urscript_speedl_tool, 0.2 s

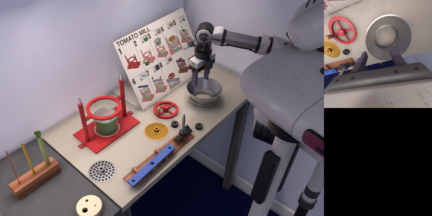R 163 850 1150, 0 100 0, 72 0 69, 63. Base. Camera 1802, 0 66 75, 100 0 0

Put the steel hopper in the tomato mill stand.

speedl(in_tool([-0.006, 0.114, 0.051, 0.01, 0.00, 0.02]), a=5)
rq_move(108)
set_base([0.000, 0.000, 0.00])
